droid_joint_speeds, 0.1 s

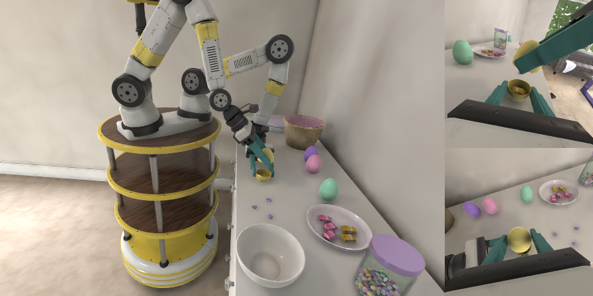R joints -49 37 -26 134 154 30 20, 548 124 104, 54 42 -73, 62 -78 0, 57. L joints 24 56 -7 135 116 77 -16, 541 129 29, 72 -62 -31, -65 -76 1, 56. Camera 961 -473 474, -66 61 -44, 66 75 4

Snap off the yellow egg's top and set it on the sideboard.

[0.10, 0.00, 0.06, -0.10, -0.11, -0.12, 0.06, 0.58, 0.00, 0.00, 0.00, 0.00, 0.00, 0.00, 0.00, 0.58]
